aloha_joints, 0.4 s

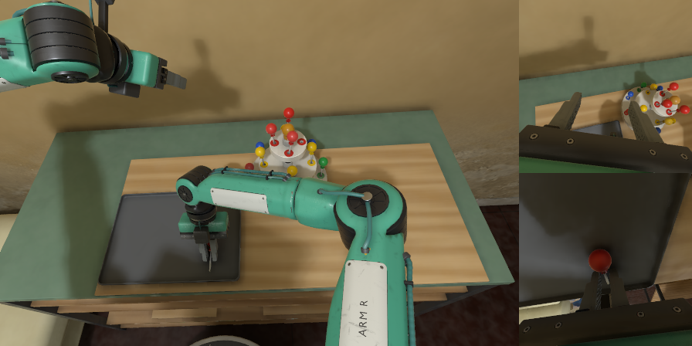R joints 85 0 -108 86 113 -83 63, 418 88 29, -45 -15 -88, 31 -95 0, 13. L joints 121 46 -96 114 78 -80 69, 617 189 406, 65 -1 -76, -2 -100 0, 70. Torso joints 613. Base. Camera 246 -153 763, 51 22 -83, 31 -95 -7
[2.105, 0.803, -1.681, 1.989, 1.364, -1.395, 1.196, 0.63, 1.490, 0.001, -1.891, 1.493, 1.971, -1.450, 1.092, 0.12, 0.613, 0.000, 0.000, 0.000]

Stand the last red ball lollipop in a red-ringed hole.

[2.105, 0.803, -1.681, 1.989, 1.364, -1.395, 1.197, 0.63, 1.492, 0.004, -1.892, 1.501, 1.961, -1.440, 1.097, 0.08, 0.613, 0.000, 0.000, 0.000]
